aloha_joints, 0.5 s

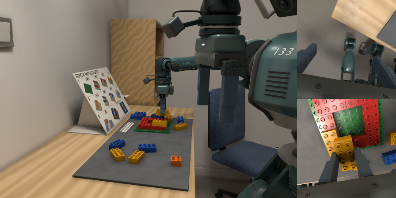R joints 80 90 -83 116 -91 88 40, 345 -426 97, -1 0 -100, -24 -97 0, 30. L joints 127 58 -101 120 118 -98 62, 350 226 272, 0 0 -100, 0 -100 0, 110. Torso joints 326. Base. Camera 499 632 368, -8 -98 -20, -100 8 2
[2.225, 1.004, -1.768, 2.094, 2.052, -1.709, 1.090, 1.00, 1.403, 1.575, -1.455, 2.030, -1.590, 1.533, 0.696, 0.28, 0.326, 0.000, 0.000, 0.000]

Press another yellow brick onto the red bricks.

[2.225, 1.004, -1.768, 2.094, 2.051, -1.709, 1.091, 1.00, 1.334, 1.643, -1.485, 1.866, -1.594, 1.432, 0.457, 0.01, 0.326, 0.000, 0.000, 0.000]
